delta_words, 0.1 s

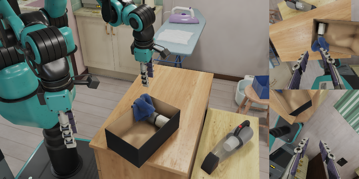R -185 458 458, 0 100 1, 13 1 -99, 40. L 33 496 785, 8 98 20, -37 22 -91, 42. Camera 715, -2 57 82, 100 4 0

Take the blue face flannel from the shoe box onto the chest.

R right 0 L left 1 down 51 near 34 tipaway 5 ccw 1 tipright 3 open 4
